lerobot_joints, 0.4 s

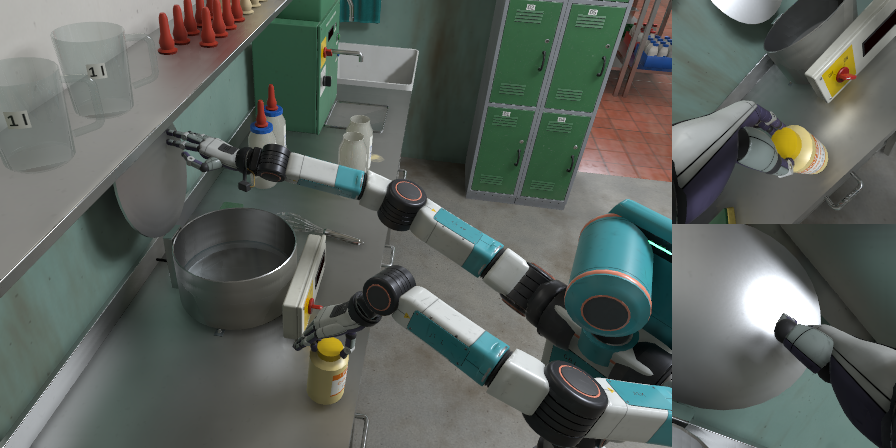R joints -35 113 50 36 -120 25 -143, 568 -863 293, 47 -57 -68, 42 -53 74, 39, tips 52 87 65, 25 133 101, 7 150 96, -16 135 101, -36 117 86. L joints 122 -15 -87 58 98 -67 21, 518 -299 153, -4 5 -100, -57 82 6, 44, tips 8 -32 124, 21 -92 122, 3 -92 123, -14 -123 110, -33 -111 92. Torso joints 250. Camera 975 303 993, -48 -66 -58, -82 57 3
{"right_j1.pos": -34.7, "right_j2.pos": 112.9, "right_j3.pos": 49.5, "right_j4.pos": 36.1, "right_j5.pos": -120.0, "right_j6.pos": 25.0, "right_j7.pos": -142.8, "right_grip.pos": 42, "right_thumb_x.pos": 52.4, "right_thumb_y.pos": 87.1, "right_thumb_z.pos": 65.1, "right_index_x.pos": 24.9, "right_index_y.pos": 132.7, "right_index_z.pos": 100.9, "right_middle_x.pos": 7.5, "right_middle_y.pos": 150.1, "right_middle_z.pos": 95.8, "right_ring_x.pos": -16.4, "right_ring_y.pos": 134.5, "right_ring_z.pos": 100.9, "right_little_x.pos": -36.1, "right_little_y.pos": 116.8, "right_little_z.pos": 85.7, "left_j1.pos": 122.2, "left_j2.pos": -14.9, "left_j3.pos": -86.8, "left_j4.pos": 57.7, "left_j5.pos": 98.5, "left_j6.pos": -67.5, "left_j7.pos": 21.4, "left_grip.pos": 47, "left_thumb_x.pos": 8.2, "left_thumb_y.pos": -32.4, "left_thumb_z.pos": 124.0, "left_index_x.pos": 21.4, "left_index_y.pos": -91.7, "left_index_z.pos": 122.0, "left_middle_x.pos": 3.0, "left_middle_y.pos": -91.5, "left_middle_z.pos": 123.3, "left_ring_x.pos": -14.4, "left_ring_y.pos": -123.2, "left_ring_z.pos": 110.2, "left_little_x.pos": -32.8, "left_little_y.pos": -110.8, "left_little_z.pos": 91.9, "t1.pos": 250.0}

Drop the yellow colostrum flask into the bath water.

{"right_j1.pos": -35.5, "right_j2.pos": 113.6, "right_j3.pos": 49.6, "right_j4.pos": 34.8, "right_j5.pos": -115.0, "right_j6.pos": 26.1, "right_j7.pos": -147.7, "right_grip.pos": 39, "right_thumb_x.pos": 51.6, "right_thumb_y.pos": 87.0, "right_thumb_z.pos": 64.5, "right_index_x.pos": 24.9, "right_index_y.pos": 132.4, "right_index_z.pos": 100.4, "right_middle_x.pos": 0.7, "right_middle_y.pos": 144.6, "right_middle_z.pos": 102.7, "right_ring_x.pos": -16.5, "right_ring_y.pos": 134.9, "right_ring_z.pos": 101.0, "right_little_x.pos": -36.2, "right_little_y.pos": 116.7, "right_little_z.pos": 86.1, "left_j1.pos": 123.5, "left_j2.pos": -17.2, "left_j3.pos": -84.8, "left_j4.pos": 52.1, "left_j5.pos": 99.4, "left_j6.pos": -69.6, "left_j7.pos": 18.2, "left_grip.pos": 32, "left_thumb_x.pos": 13.7, "left_thumb_y.pos": -67.5, "left_thumb_z.pos": 109.4, "left_index_x.pos": 20.6, "left_index_y.pos": -74.1, "left_index_z.pos": 123.2, "left_middle_x.pos": 3.9, "left_middle_y.pos": -74.1, "left_middle_z.pos": 121.5, "left_ring_x.pos": -14.3, "left_ring_y.pos": -122.5, "left_ring_z.pos": 109.9, "left_little_x.pos": -32.3, "left_little_y.pos": -110.2, "left_little_z.pos": 92.2, "t1.pos": 250.2}
